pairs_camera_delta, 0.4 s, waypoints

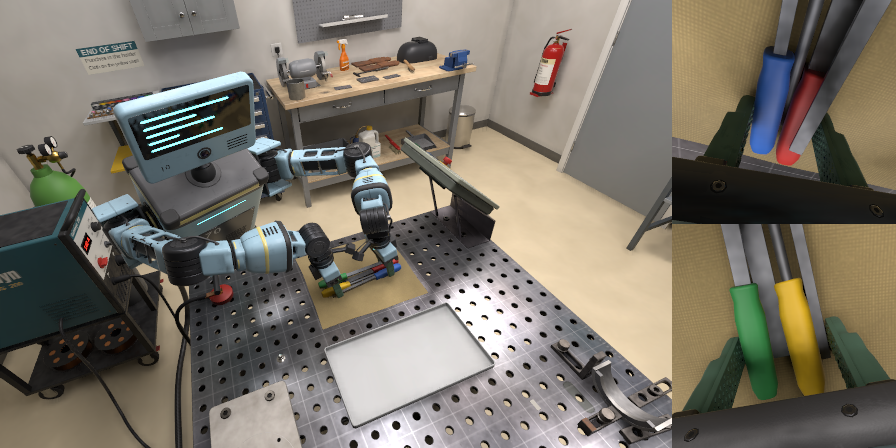R -5 186 1026, 26 69 67, 40 55 -73, 66. L 159 135 1066, 26 70 67, -42 -54 73, 47. Base. Camera 807, -8 -77 -63

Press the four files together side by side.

R: position x=+0 y=-1 z=-2 rotation rx=+5.6 ry=-1.5 rz=+2.1 grip=-8 | L: position x=+0 y=+1 z=+0 rotation rx=+0.0 ry=+0.5 rz=+0.3 grip=-4 | base forward=+0 left=+0 turn_left=+0.0
